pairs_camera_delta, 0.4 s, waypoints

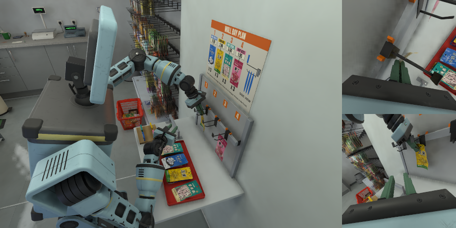R 12 75 1020, 47 -44 77, 88 35 -33, 25. L 185 -7 1096, 46 79 42, -78 58 -23, 3. Base. Camera 1674, 0 -80 -59

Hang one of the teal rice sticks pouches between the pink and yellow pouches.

R: position x=+30 y=+95 z=-62 rotation rx=-20.9 ry=-10.4 rz=+22.4 | L: position x=-1 y=+1 z=-1 rotation rx=+0.7 ry=+1.0 rz=-1.7 grip=+14
